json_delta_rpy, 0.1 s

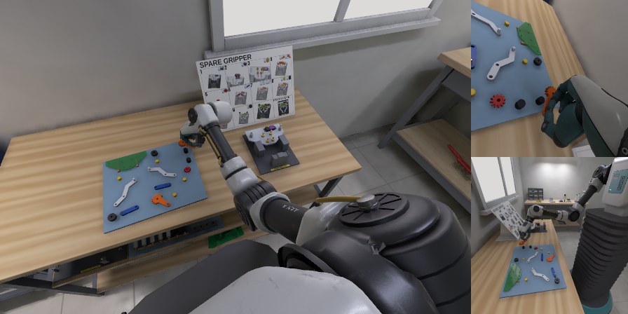R 595 -175 862, 5 3 -100, 78 62 6, 0, tips 17 37 106, 19 53 108, 7 45 63, -10 43 56, -22 42 51. Base. Head -31 53. Camera 61 -41 1494, 51 -31 -80, -52 -85 1

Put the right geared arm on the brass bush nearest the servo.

{"arm": {"position": {"x": -8.4, "y": -21.3, "z": 5.7}, "rotation": {"roll": 0.1, "pitch": -0.4, "yaw": -0.3}}}
